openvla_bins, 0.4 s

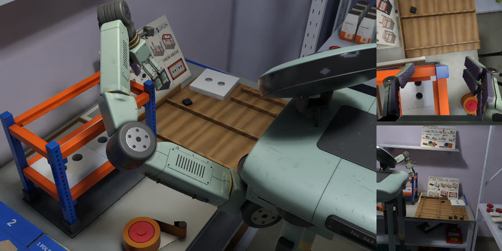R -120 -148 1259, 29 56 78, 74 39 -55, 93. Base. Camera 1043, 2 -78 -63

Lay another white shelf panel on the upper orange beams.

166 100 178 124 132 130 235 128 128 128
